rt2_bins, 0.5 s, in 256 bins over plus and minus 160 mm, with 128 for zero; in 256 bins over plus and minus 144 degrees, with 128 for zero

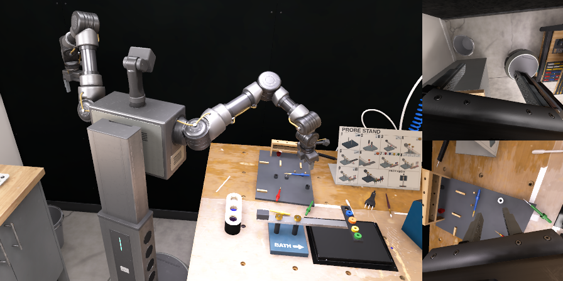R 407 -682 172, 39 -11 -91, -70 -68 -21, 42. L 308 576 344, 0 0 -100, 0 -100 0, 110. Base. Camera -1000 -755 1083, 79 32 -51, 39 -92 2

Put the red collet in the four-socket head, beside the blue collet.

0 208 192 129 118 114 153 158 128 128 128 128 128 128 0 128 128 128
